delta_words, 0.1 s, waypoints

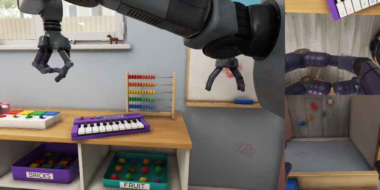R 454 151 991, 0 100 0, -99 0 11, 151, tips 22 -87 176, 22 87 176, -22 87 176, -22 -87 176. L -338 71 718, 0 100 0, 99 0 -11, 0, tips 2 -2 174, 22 -13 137, -22 -11 134, -22 11 135. Camera 366, 0 19 98, 100 0 0

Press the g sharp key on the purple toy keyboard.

R right 0 L right 0t498504500i500498494m500498495r500502495
